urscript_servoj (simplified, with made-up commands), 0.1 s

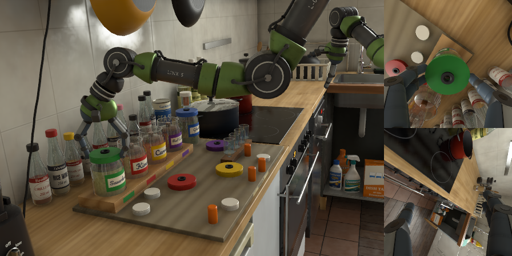R joints 37 -21 141 0 -111 -1, 351 -423 230, 61 -44 -65, 53 -38 76, 126, tips 0 -75 146, 12 74 147, -12 74 147. L joints 27 24 79 -8 -64 -168, 610 503 143, 0 0 -100, 79 62 0, 74, tips 0 46 145, 12 -45 146, -12 -45 146. Torso joints 816. Base. Camera -113 1100 460, 57 -77 -28, -81 -58 -6
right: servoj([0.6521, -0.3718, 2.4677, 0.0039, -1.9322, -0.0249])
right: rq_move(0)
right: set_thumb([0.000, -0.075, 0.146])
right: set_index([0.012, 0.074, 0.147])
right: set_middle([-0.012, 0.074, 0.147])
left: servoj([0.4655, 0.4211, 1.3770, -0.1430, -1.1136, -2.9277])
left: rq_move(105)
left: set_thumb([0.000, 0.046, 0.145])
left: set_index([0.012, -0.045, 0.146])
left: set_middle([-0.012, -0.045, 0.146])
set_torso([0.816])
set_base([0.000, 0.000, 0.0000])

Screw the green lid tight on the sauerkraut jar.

left: servoj([0.4649, 0.4171, 1.3842, -0.1419, -1.1161, -2.9282])
left: rq_move(132)
left: set_thumb([0.000, 0.043, 0.145])
left: set_index([0.012, -0.043, 0.146])
left: set_middle([-0.012, -0.043, 0.146])
set_base([0.000, 0.000, 0.0001])
